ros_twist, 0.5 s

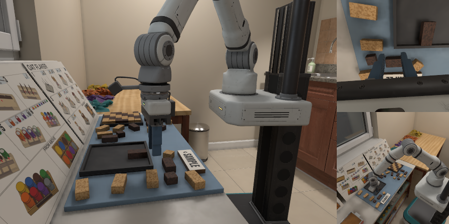R 432 454 74, 0 -1 -100, 21 -98 1, 31. Camera 432 945 278, -6 -97 -23, -100 6 1

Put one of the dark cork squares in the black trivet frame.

twist: {linear: {x: -0.057, y: 0.085, z: -0.042}, angular: {x: 0.01, y: 0.00, z: 0.08}}
gripper: {position: 0.031}
